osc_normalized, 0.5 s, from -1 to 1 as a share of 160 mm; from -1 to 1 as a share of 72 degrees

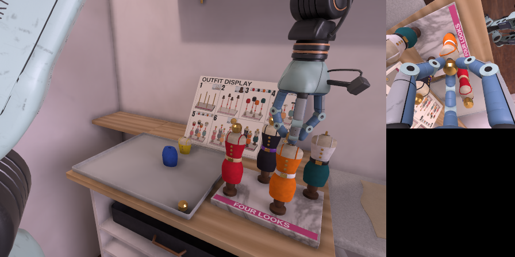R 302 -402 218, -1 0 -100, -24 97 0, 20, tips 0 -18 147, 15 9 147, -16 9 146. Base. Camera -143 -244 385, 93 11 -36, 13 -99 3

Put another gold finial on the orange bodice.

[-0.002, -0.002, -0.025, 0.000, 0.000, 0.000, 0.93, 0.000, 0.012, -0.006, -0.012, -0.013, -0.011, 0.012, -0.013, -0.006, 0.000, 0.000, 0.000]
